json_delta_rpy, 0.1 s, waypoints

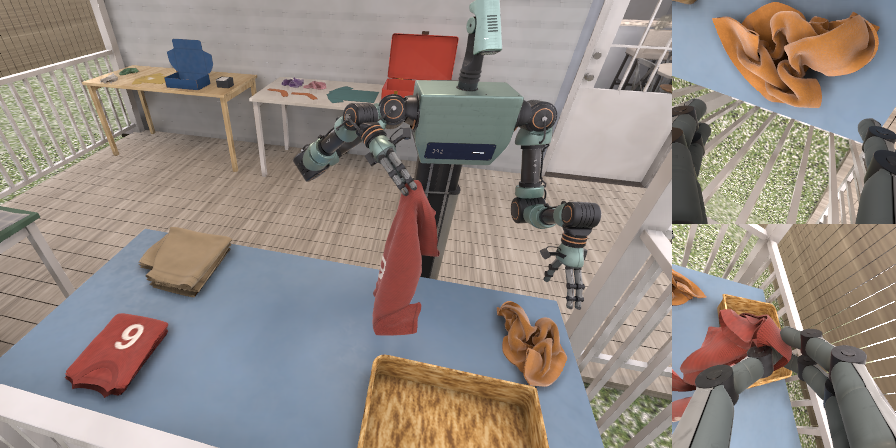R 526 -228 1321, 73 51 -46, 66 -33 67, 0, tips 0 -7 146, 12 4 147, -12 2 147. L 507 262 982, 28 0 -96, -96 0 -28, 126, tips 0 75 145, 12 -74 146, -12 -74 147. Base. Camera 1283 -362 1761, -80 -4 -59, -6 100 1

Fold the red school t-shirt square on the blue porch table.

{"right": {"position": {"x": -0.1, "y": 0.0, "z": 0.2}, "rotation": {"roll": 0.1, "pitch": 0.0, "yaw": -0.1}, "thumb": {"thumb_x": 0.0, "thumb_y": 33.5, "thumb_z": -23.4}, "index": {"index_x": 0.0, "index_y": -27.5, "index_z": -16.5}, "middle": {"middle_x": 0.0, "middle_y": -26.9, "middle_z": -17.1}}, "left": {"position": {"x": 0.0, "y": 0.7, "z": -0.2}, "thumb": {"thumb_x": 0.0, "thumb_y": -0.5, "thumb_z": -0.2}, "index": {"index_x": 0.0, "index_y": -0.2, "index_z": -0.1}, "middle": {"middle_x": 0.0, "middle_y": 0.5, "middle_z": -0.2}}, "base": {"forward": -0.1, "left": 0.1, "turn_left": 0.0}}
